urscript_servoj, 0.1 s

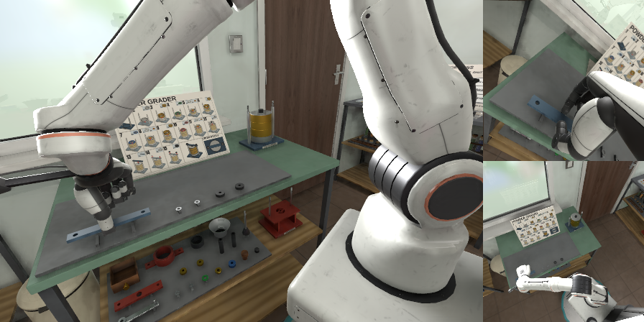R joints -42 22 105 -62 49 79, 584 333 47, 0 0 -100, 96 -26 0, 7, tips 25 45 155, 25 83 158, 9 63 90, -14 59 81, -31 59 73. Torso joints 405. Base. Camera 56 403 392, 63 -64 -43, -73 -68 -6
servoj([-0.7285, 0.3912, 1.8313, -1.0838, 0.8520, 1.3777])
rq_move(242)
set_thumb([0.025, 0.045, 0.155])
set_index([0.025, 0.083, 0.158])
set_middle([0.009, 0.063, 0.090])
set_ring([-0.014, 0.059, 0.081])
set_little([-0.031, 0.059, 0.073])
set_torso([0.405])
set_base([0.000, 0.000, 0.0000])

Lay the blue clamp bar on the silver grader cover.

servoj([-0.7282, 0.3856, 1.8258, -1.0750, 0.8619, 1.3589])
rq_move(255)
set_thumb([0.026, 0.058, 0.149])
set_index([0.028, 0.070, 0.151])
set_middle([0.009, 0.064, 0.089])
set_ring([-0.014, 0.061, 0.079])
set_little([-0.030, 0.059, 0.073])
